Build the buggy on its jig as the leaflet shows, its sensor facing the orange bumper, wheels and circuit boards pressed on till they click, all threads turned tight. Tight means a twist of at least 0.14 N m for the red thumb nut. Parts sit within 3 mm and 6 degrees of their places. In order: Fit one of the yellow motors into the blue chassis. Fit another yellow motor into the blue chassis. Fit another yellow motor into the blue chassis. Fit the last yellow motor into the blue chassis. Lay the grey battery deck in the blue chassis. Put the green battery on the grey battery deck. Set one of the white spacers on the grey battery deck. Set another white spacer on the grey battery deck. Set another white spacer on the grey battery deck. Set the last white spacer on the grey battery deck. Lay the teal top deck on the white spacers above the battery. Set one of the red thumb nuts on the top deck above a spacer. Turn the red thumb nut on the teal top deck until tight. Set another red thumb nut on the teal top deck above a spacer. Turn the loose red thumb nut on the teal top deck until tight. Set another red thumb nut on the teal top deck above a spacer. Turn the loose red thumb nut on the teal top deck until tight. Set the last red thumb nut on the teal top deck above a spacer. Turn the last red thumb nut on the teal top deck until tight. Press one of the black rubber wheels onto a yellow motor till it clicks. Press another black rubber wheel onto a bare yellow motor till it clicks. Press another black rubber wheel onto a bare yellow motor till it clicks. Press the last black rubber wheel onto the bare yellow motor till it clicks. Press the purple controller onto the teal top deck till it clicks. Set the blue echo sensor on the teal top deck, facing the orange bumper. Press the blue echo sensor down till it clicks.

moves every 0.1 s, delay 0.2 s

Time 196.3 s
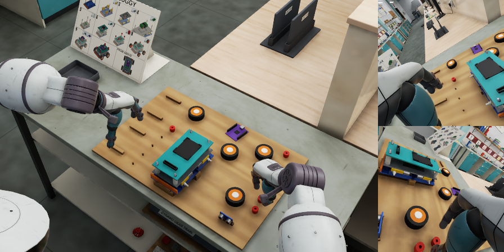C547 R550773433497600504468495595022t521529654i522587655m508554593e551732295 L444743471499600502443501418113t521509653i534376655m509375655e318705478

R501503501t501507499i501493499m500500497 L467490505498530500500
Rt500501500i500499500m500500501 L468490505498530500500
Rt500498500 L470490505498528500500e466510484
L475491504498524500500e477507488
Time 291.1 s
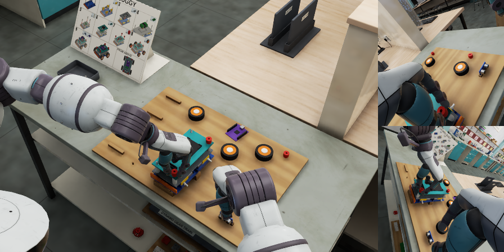C547 R517735396500600499489501599013t521534653i523581655m508554593e545717266 L485760443497600498408496460000t511459654i534434655m509444587e356706482

Lt495500500i504498500
Lt499502499i501496499
Lt506506499i494492500
L500500500t513509499i488491500
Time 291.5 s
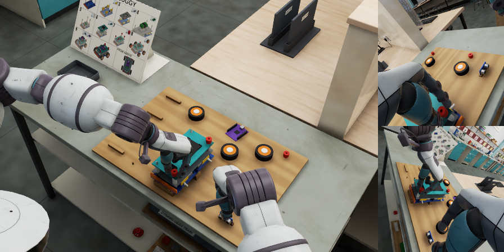C547 R517735396500600499489501599013t521534653i523581655m508554593e545717266 L485760443497600498408496460000t505458654i539434655m509444587e356706482

Lt515508500i487493501
Lt511502500i492499500
Lt506494499i497507499
Lt503488498i501513497
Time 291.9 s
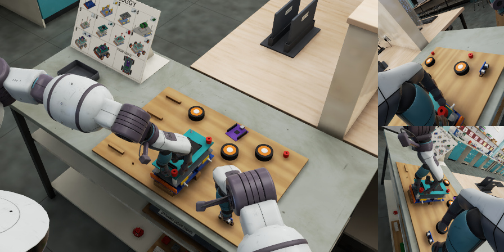C547 R517735396500600499489501599013t521534653i523581655m508554593e545717266 L485761443497600498408496460011t519466654i526424656m509444587e356706482

Lt501486498i501513497
Lt499487498i502512497
Lt497487497i502512496
Lt497487497i504513496
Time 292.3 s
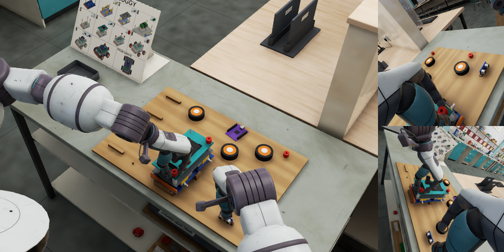C547 R517735396500600499489501599013t521534653i523581655m508554593e545717266 L485761443497600498408497460007t522463654i524428656m509444587e356706482

Lt497486497i504513496
Lt498485497i505513496
Lt499485498i504513496
Lt500484498i503514496
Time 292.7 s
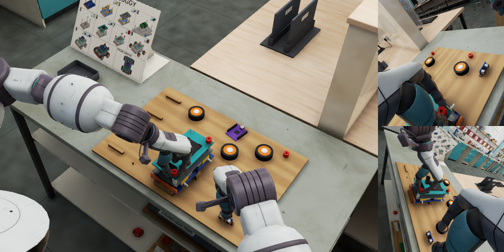C547 R517735396500600499489501599013t521534653i523581655m508554593e545717266 L485761443497600498408496460004t516462654i528430655m509444587e356706482

Lt501485498
Li499513496
Lt496498500i503501500
Lt495501500i505498500
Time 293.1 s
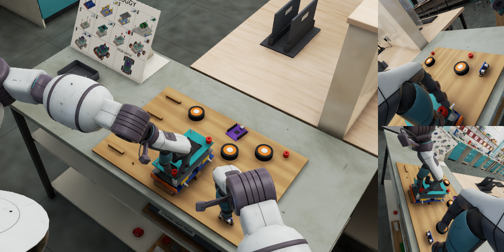C547 R517735396500600499489501599013t521534653i523581655m508554593e545717266 L485760443497600498408496460000t510457654i535435655m509444587e356706482

Lt497502500i503496500
Lt503506500i497493500
Lt510509500i490491500
Lt515509500i486492500
